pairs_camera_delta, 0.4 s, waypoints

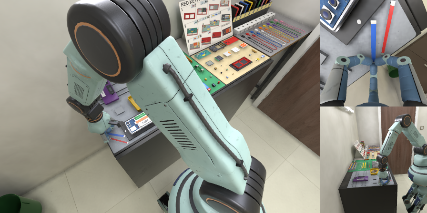R -238 122 698, 1 58 82, -63 63 -44, 5, tips 0 -12 133, 9 6 132, -7 4 132. Camera 643, 0 -57 -82

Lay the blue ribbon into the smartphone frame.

position x=+0 y=-2 z=-3 rotation rx=+0.0 ry=+0.0 rz=+0.6 grip=-5 thumb thumb_x=+0 thumb_y=+4 thumb_z=-2 index index_x=-4 index_y=-4 index_z=-3 middle middle_x=+4 middle_y=-2 middle_z=-3
